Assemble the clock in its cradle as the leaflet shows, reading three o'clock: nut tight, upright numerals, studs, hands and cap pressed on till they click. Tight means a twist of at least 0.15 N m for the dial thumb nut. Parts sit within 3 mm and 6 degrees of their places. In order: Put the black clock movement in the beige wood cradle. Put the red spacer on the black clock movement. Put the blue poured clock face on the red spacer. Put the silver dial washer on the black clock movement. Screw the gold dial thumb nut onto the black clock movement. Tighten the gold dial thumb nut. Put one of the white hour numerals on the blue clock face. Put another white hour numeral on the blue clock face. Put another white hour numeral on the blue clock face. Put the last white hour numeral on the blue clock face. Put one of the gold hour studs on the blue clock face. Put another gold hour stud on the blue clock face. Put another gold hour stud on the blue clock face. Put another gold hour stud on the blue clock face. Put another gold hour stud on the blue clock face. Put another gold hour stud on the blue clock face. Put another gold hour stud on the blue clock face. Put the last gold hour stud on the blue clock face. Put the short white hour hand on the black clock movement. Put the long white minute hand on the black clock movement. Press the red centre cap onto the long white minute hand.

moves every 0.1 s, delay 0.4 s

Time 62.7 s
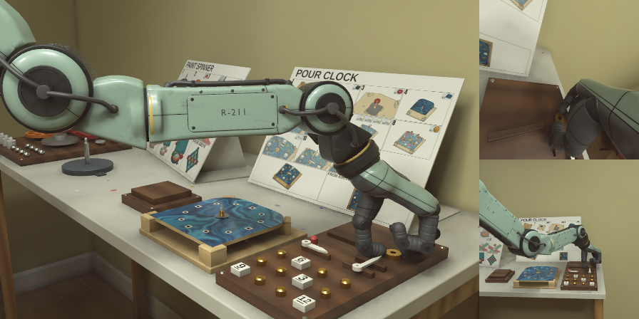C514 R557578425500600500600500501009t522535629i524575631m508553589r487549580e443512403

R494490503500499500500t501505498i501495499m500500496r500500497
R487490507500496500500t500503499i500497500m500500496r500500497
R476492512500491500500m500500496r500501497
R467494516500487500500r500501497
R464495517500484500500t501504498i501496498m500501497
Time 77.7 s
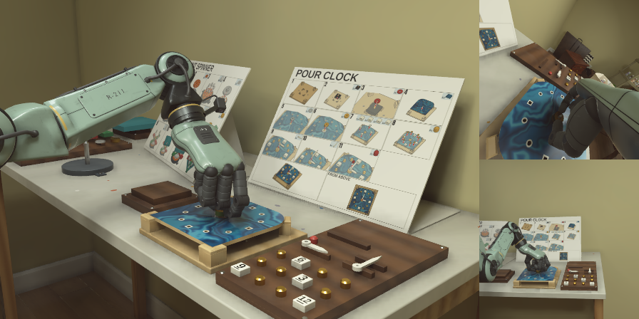C514 R491573455500600500567500426009t523536628i524576630m508554575r487551567e404533417

R502499501501464499500
R502499501501466499500
R501499500501468499500m500500501r500500501
R501499500501468499500
R501499501501468500500t500501500
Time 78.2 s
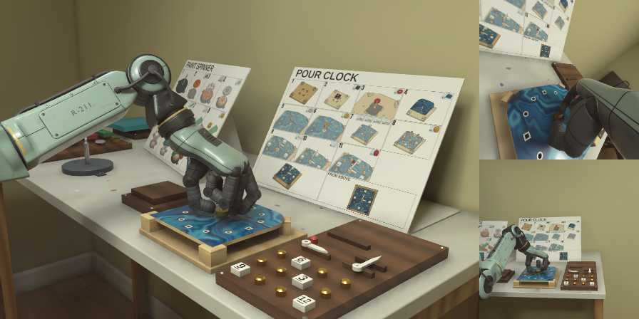C514 R491573455499600499599501488011t523535628i524577630m508554575r487551567e394538405

R501499501501468500500
R502499501501468499500
R502499501501468500500
R501499501501466500500
R501499501501465500500
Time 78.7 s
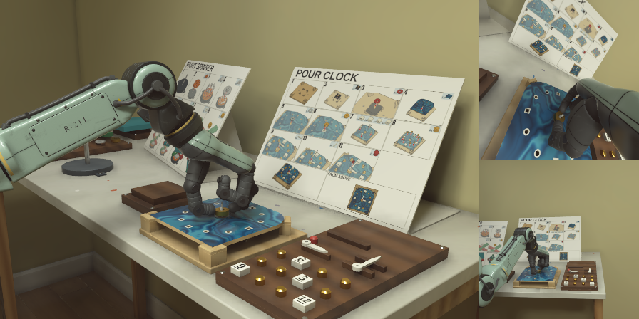C514 R492573456499600499588501548011t523536628i524577630m508554576r487551568e395539400

R501499501501464500500
R501499501501462500500
R501499501500461501500
R501499502500459501500
R501499502500456501500
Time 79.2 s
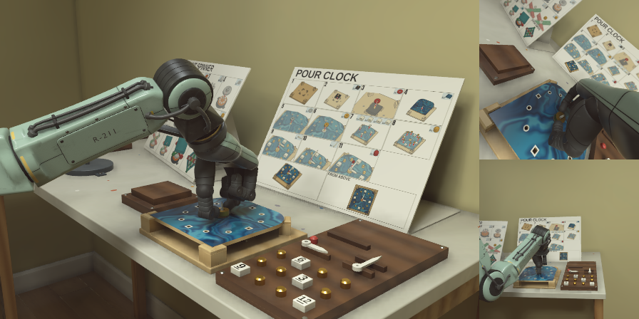C514 R492573456500600499542500591011t523536628i524577630m508554576r487551568e406535400

R500498501500456501500
R500498502500456500500
R500499502500458500500
R499498502500473501500
hold
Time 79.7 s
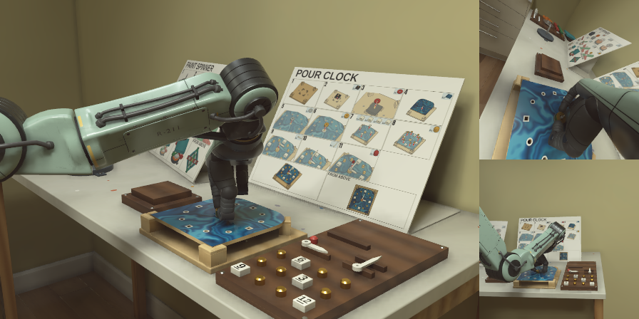C514 R492573457500600500466500594011t523536628i524577630m508554576r487551568e428524406

R500499500
R500499500500500500500
Rt499500500i499499500m499498513r500497512
R501500501500504500500i500495500
R501501500500509500500
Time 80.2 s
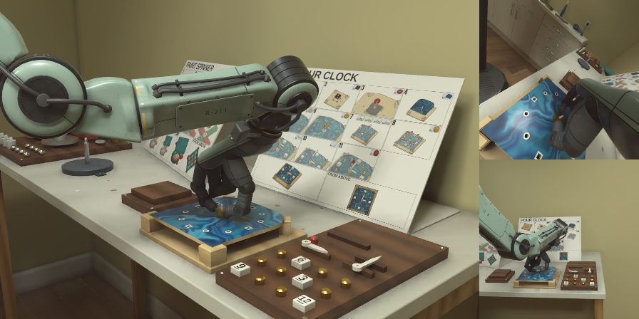C514 R492573457500600500426500567011t523536628i524577630m508554576r487551568e437515412

R500501499500513500500i500499500m500501503
R500500499500518500500t500502500i500499499m500501500r500500499
R501500499500528500500t501505499i501497498m500500497r500500497
R501501499500538500500t501506498i501495497m500500496r500500496
R500501499500543500500m500500496r500500496
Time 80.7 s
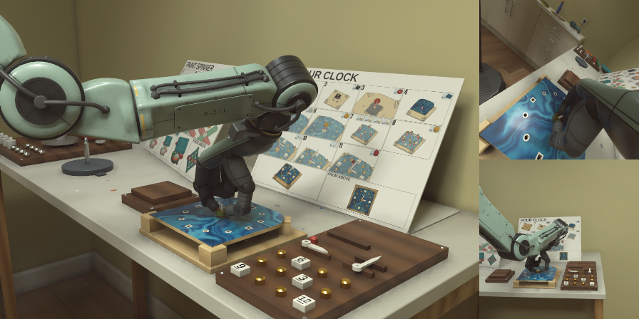C514 R492573457500600500432500574008t522535628i524574631m507552589r487548580e435518410

R500501498500544499500t501505498m501500496r500500496
R500501498500543499500i501495498m501500496r500500497
R499501499501540499500m500500496r500501497
R499501499501538499500m500500496r500501497
R499501499500537500500
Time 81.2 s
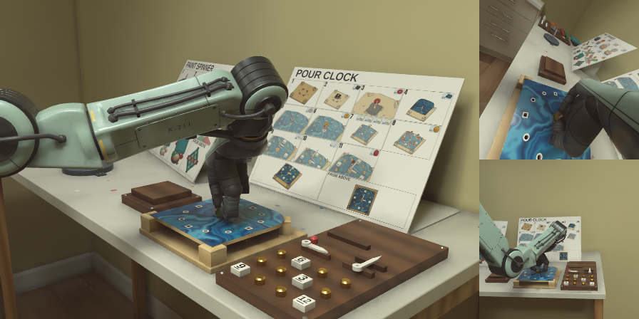C514 R492573457499600500490500599007t522537628i524574630m508552584r487548575e418530403

R499501499500535500500t501505499m500500497r500501497
R499501499499533499500
R499501499499532499500m500501498r500501498
R499501499500532500500
R499501499500532500500m500501499r500502499
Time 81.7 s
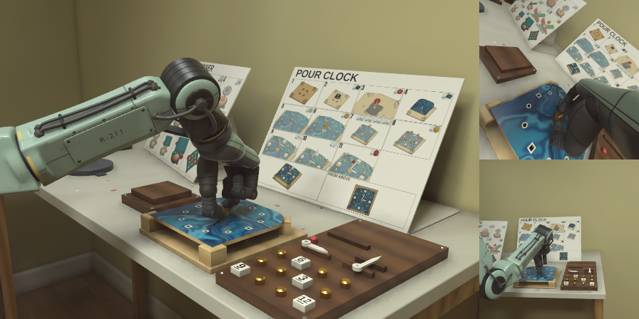C514 R492573456499600501560500580007t522537628i524575630m508552579r487549570e399537400

R499501500499532499500
R499501500499532499500
R499501500499532500500
R499501500499533501500
R499501500500534500500
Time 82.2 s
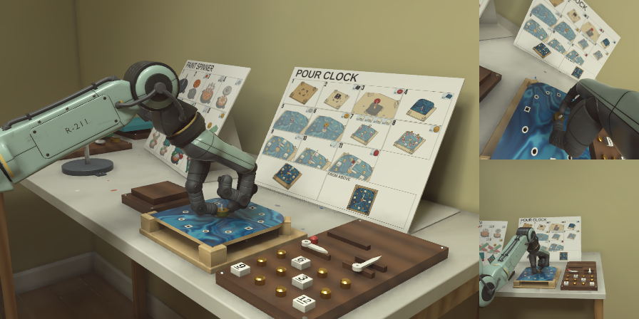C514 R492573455500600501595500530007t523538628i524575630m508554576r487551568e393539401

R499501500500536500500
R499501500499538501500
R499501500499540501500
R499501501499542501500
R499501501499540501500
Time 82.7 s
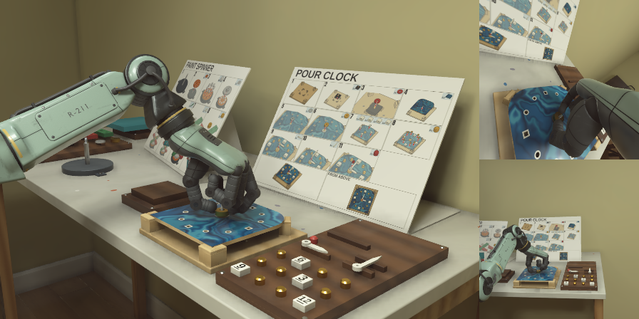C514 R491573455501600501595500468007t523538628i524575630m508554576r487552567e397537410

R499501500500524500500
R500501500500508500500
hold
hold
R500501499500495501500t500503499i500496499
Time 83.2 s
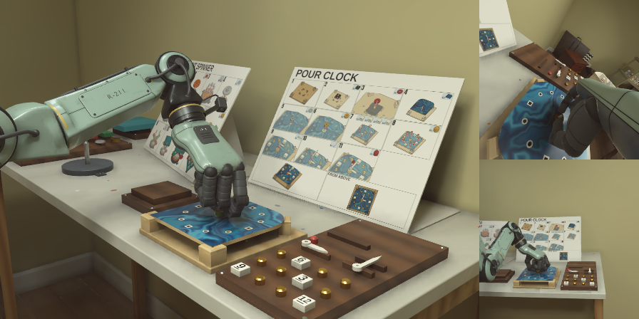C514 R491573456500600500548500413007t523538628i524575630m508554576r487552567e409529423

R500501499500490501500t500501500i500499500
R500501499500485500500t500499500i500501500
R500501499500481500500
R501501499500472500500t499499500i500501500
R502501500501462500500i500501500
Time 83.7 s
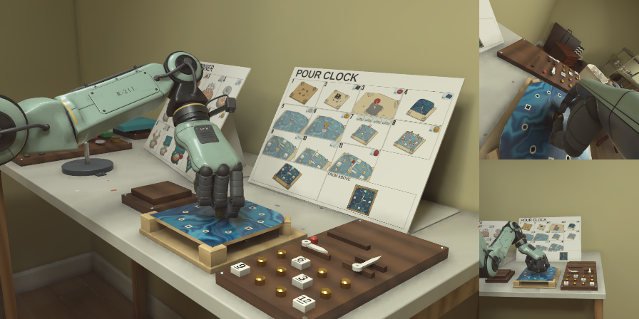C514 R491573456500600500550500413008t523537628i524574630m508554576r487552567e409529423

R501501500501460499500t499499500
R501500499501461499500
R501499499501463499500
R502499500501464499500
R502499501501466499500t500501500
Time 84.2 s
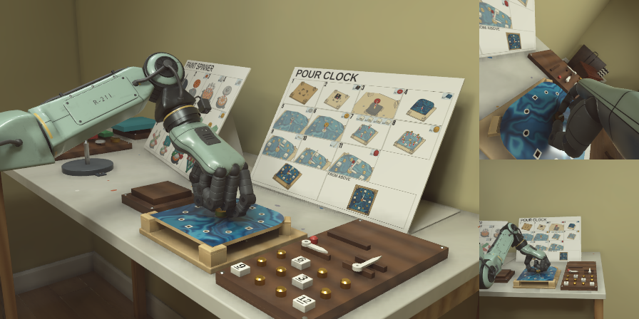C514 R491573456499600500586501449010t523536628i524577631m508554576r487552567e399536412

R501499501501468499500m500500501r500500501
R501499500501468499500
R501499500501468499500
R501499501501468500500
R502499501501468500500
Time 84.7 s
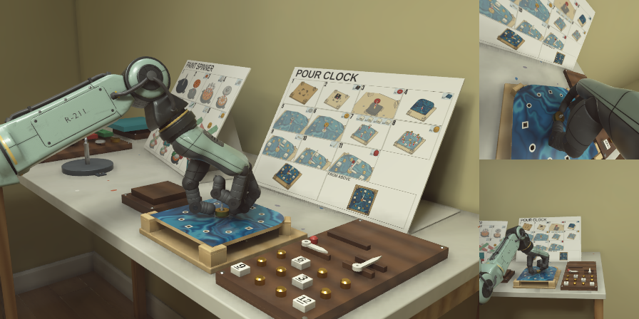C514 R492573456499600499599501513011t522535628i524577631m508554576r487552568e393539402

R502499501501467500500
R501499501501466500500
R501499501501466500500
R501499501501464500500
R501499501501462500500
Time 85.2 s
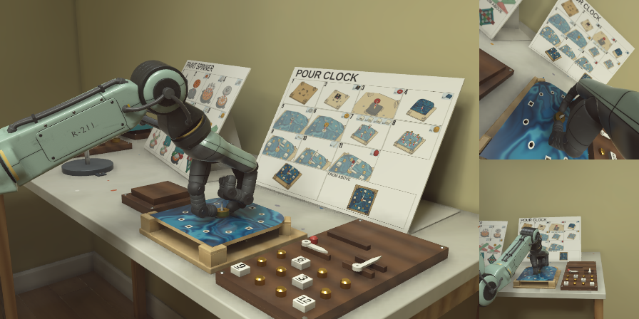C514 R492573456500600499574501567010t522536628i524577631m508554577r487552568e398538400

R501499501500461501500
R501499501500458501500
R501499501500456500500
R500499502500456500500t501500500
R500498502500456501500
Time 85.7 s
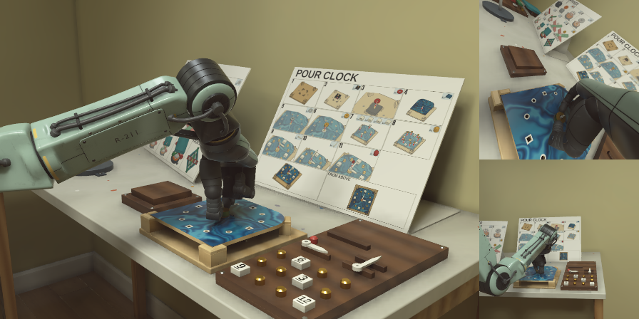C514 R492573456501600500515500599010t522536628i524577631m508554577r487552568e414532402

R500498502500459501500
R500498502500473501500t500501500
hold
R499499500
Rt499501500
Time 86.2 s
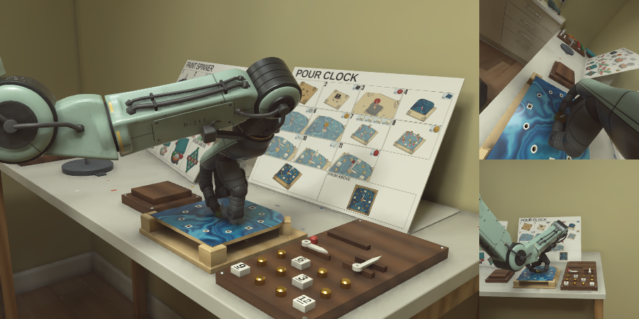C514 R492573457500600500438500578010t523536628i524577631m508554577r487552568e435517410

R500500500t499500500i500499500m500499513r500496511
R501501500500504500500i500495500
R501500500500508500500
R500500500500513500500t500501500i500500499
R500500499500518500500t500504499i500499498m500500499r500501499
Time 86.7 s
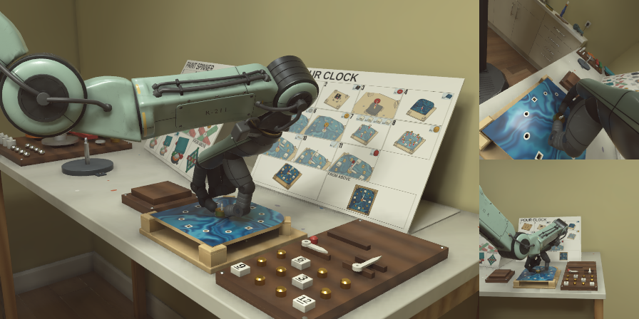C514 R492573457500600500426500567010t523536628i524577631m508554577r487552569e437515412

R501500499500528500500t501506498i501497498m500499496r500500496
R501501499500539500500t501506498
R500501499500543499500i501495498m500500496r500500496
R499501498500543499500t500505498m500500496r500500497
R500501498501543500500m500500496r500500497
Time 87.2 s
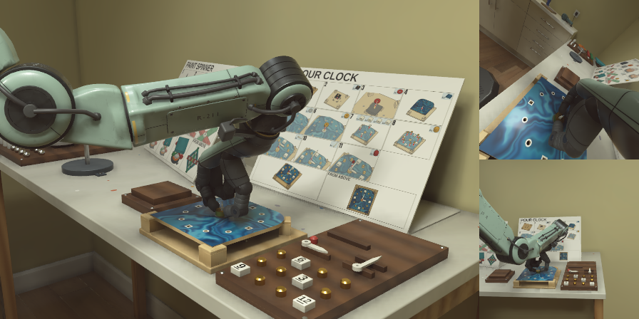C514 R492573457500600500445500583008t522537628i524575630m508553589r487549578e430522408

R500501499501541500500m500500496r500501497
R499501499500538499500m500500496r500501497
R499501499499536499500
R499501499500535499500m500501497r500501497
R500502499500534499500
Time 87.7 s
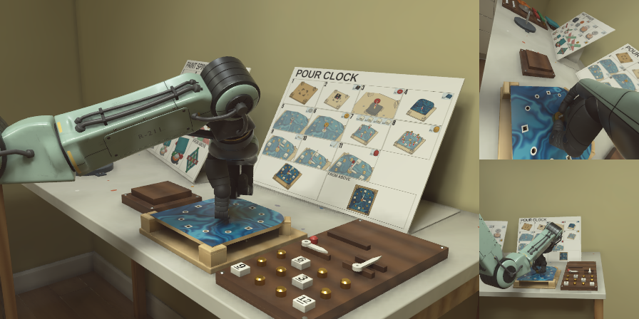C514 R493573456499600500522500598007t522537628i524575630m508552582r487548573e409534401

R500502499500532500500
R499501499499532500500m500501498r500502499
R499501499499532500500
R499501499499531499500
R499501499499532499500
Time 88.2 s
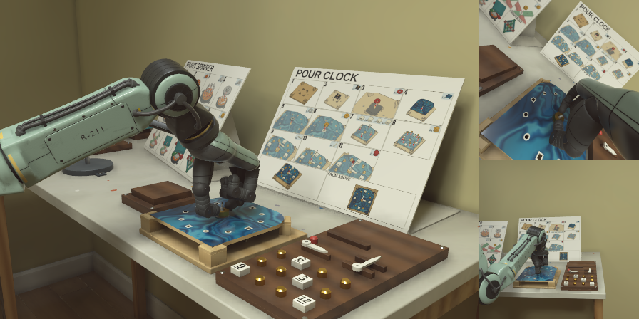C514 R492573456500600501578500563007t522538628i524575630m508553577r487550568e395538400

R499501500500533500500
R499501500500533500500
R499501500499534501500
R499501500499536501500
R499501500500538500500
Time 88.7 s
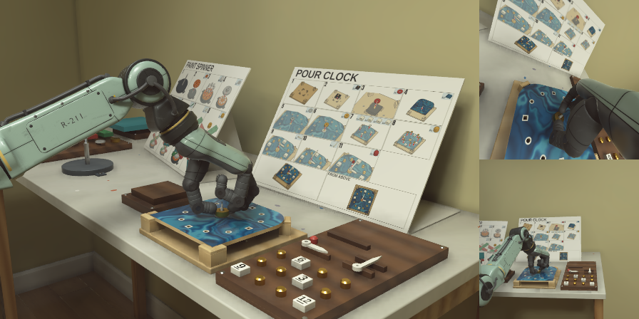C514 R492573455500600500600500506008t522538628i524575630m508554575r487552567e393539404

R499501500500540500500
R499501501499541501500
R499501501499539501500
R499501500500525501500
hold
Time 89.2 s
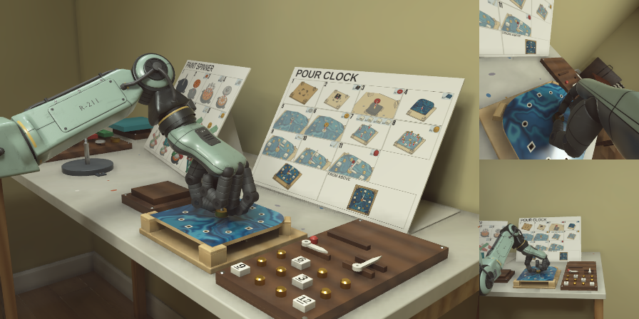C514 R491573455501600501581500441008t523537628i524575630m508554575r487552567e402534416

hold
hold
R500500500500500500500
hold
hold
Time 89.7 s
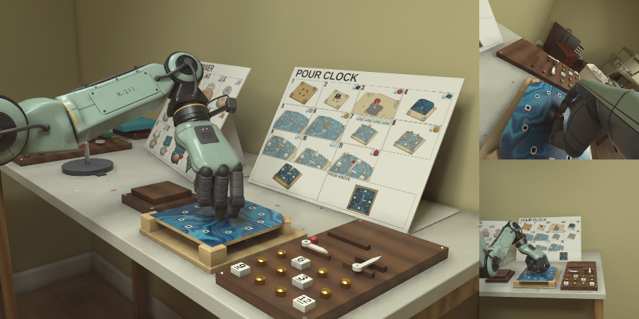C514 R491573456500600500546500411008t523537628i524575630m508554575r487552567e410528424

hold
R500500500500495500500t500503499i500497499
R500501500500490500500t500501500i500499500
R500501499500486500500t500499500i500501500
R500501499500481500500
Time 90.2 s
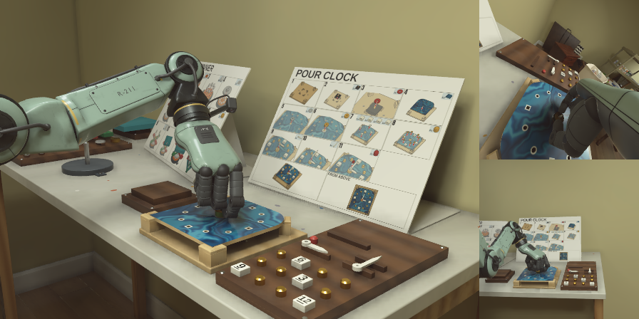C514 R491573456500600500546500411008t523537628i524575630m508554575r487552567e410528424

R501501500500472500500t500498500i500501500
R501501499500463500500i500501500
R501501499501460499500
R501500499501462499500
R501499500501464499500t499500500
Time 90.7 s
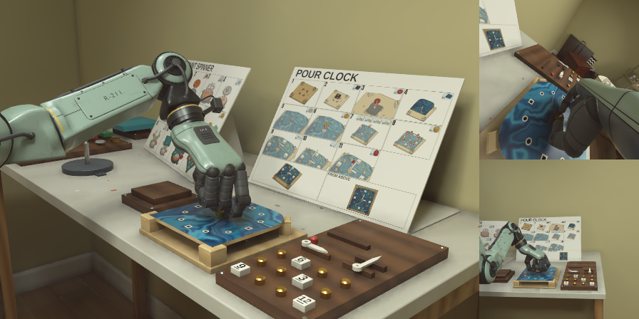C514 R491573456499600500572500431010t523536628i524576630m508554575r487552567e404533417

R502500501501465499500t500501500m500500501r500500501
R502500500501467500500m500499503r500499502
R501499500501468500500r500499503
R501500500501468499500r500499502
R501500500501468499500t499500500m500500501
